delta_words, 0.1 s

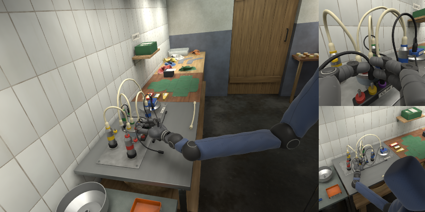R -165 562 862, -69 2 73, 72 14 68, 2, tips 0 -16 159, 15 4 160, -15 14 161. Base. Camera 701, -5 47 88, 99 12 0

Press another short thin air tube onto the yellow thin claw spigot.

R right 1 down 3 near 1 tipaway 1 tipright 2 close 2t500511494i500492495m500490495 B500500500
